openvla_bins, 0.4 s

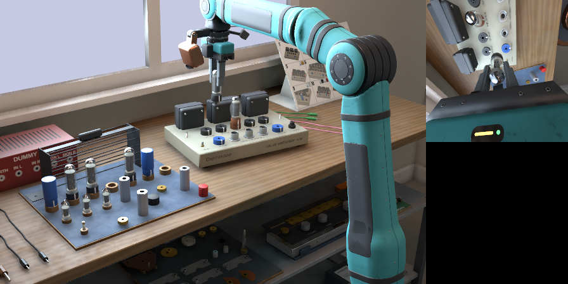R 11 -184 1738, -1 92 39, 54 33 -77, 28. Camera 762, 1 -92 -40

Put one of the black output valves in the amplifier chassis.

179 86 167 129 136 132 0
